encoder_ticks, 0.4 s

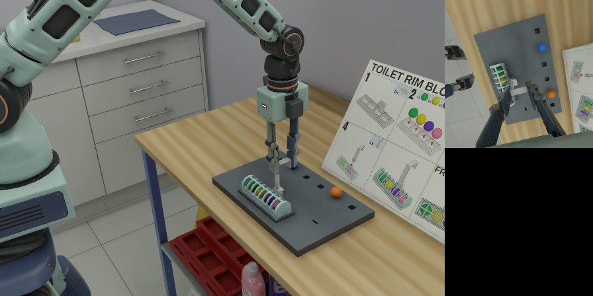R joints 20 45 17 93 -17 44 -90, 565 -72 115, 1 0 -100, 100 8 1, 37. Torso joints 435. Base. Camera 53 -860 693, 36 79 -50, 89 -45 -7
2277,2560,2245,3106,1852,2552,1024,37,435,0,0,2048

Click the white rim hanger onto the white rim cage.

2276,2563,2243,3106,1852,2549,1028,28,435,0,0,2048
